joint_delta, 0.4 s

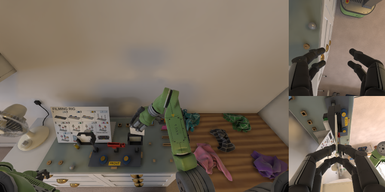R joints -17 -23 80 74 158 148 -14, 422 52 372, 2 59 -81, -99 13 7, 0, tips 18 -7 146, 18 7 146, -18 4 146, -18 -6 145. L joints 72 7 1 108 114 155 51, 196 550 138, 0 0 -100, -99 -16 0, 59, tips 18 38 146, 18 -37 147, -18 -37 147, -18 37 147. Torso joints 834. Base. Camera 114 2 885, 72 0 -70, 0 -100 0

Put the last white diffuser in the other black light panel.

R486512473469524488442500t500520488i498471482m500471480r500529481 L500499500500500501499499t500500500i500500500m500500500r500500500 B500500500
